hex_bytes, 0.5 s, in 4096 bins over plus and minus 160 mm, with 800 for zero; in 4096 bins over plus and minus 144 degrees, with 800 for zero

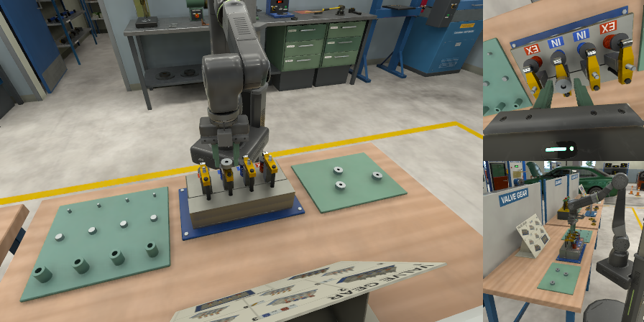R -44 395 488, 0 100 0, 100 0 8, 37. Base. Camera 561, -1 63 78, 100 1 0

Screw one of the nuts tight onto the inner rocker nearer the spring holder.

8047FC7FF80280046DA9E800800800
